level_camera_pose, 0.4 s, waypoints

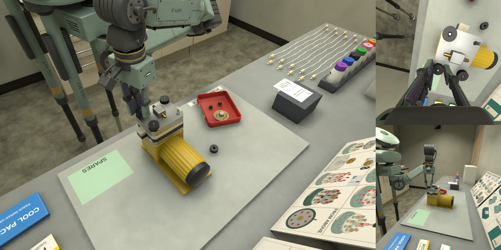R -113 395 416, 0 100 0, 83 0 -56, 23. Base. Camera 574, 1 74 67, 100 -2 0
R472599354500600500583500444023 B500500500

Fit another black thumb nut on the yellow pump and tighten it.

R472599354500600500581500442013
